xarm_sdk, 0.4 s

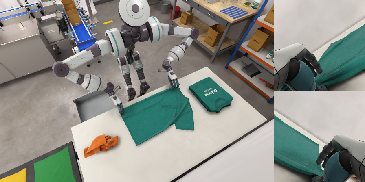R 469 -361 833, 50 0 -87, 87 1 50, 35, tips 21 31 153, 30 86 155, 6 86 154. L 464 247 833, 49 1 -87, -87 0 -49, 36, tips 22 -30 153, 29 -87 154, 6 -86 154. Base. Camera 1179 -477 2094, -54 23 -81, 44 89 -5
right.set_servo_cartesian([469.2, -361.0, 833.0, 150.0, 0.2, 90.3])
right.set_gripper_position(247)
right.move_thumb(21.5, 31.4, 152.8)
right.move_index(29.9, 86.3, 154.7)
right.move_middle(5.7, 86.4, 154.5)
left.set_servo_cartesian([464.2, 246.8, 833.2, -150.4, 0.3, -90.0])
left.set_gripper_position(255)
left.move_thumb(21.7, -30.3, 152.6)
left.move_index(29.3, -86.5, 154.2)
left.move_middle(5.9, -86.4, 154.2)
base.move(0.0, 0.0, 0.0)

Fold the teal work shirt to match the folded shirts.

right.set_servo_cartesian([466.7, -361.8, 833.1, 150.1, 0.2, 90.3])
right.set_gripper_position(331)
right.move_thumb(21.5, 19.1, 154.3)
right.move_index(30.0, 86.2, 154.7)
right.move_middle(6.0, 85.9, 154.2)
left.set_servo_cartesian([462.2, 246.8, 833.8, -150.3, 0.4, -89.4])
left.set_gripper_position(323)
left.move_thumb(20.7, -21.2, 154.3)
left.move_index(29.4, -87.1, 154.2)
left.move_middle(5.8, -86.3, 154.2)
base.move(0.0, -0.1, 0.0)
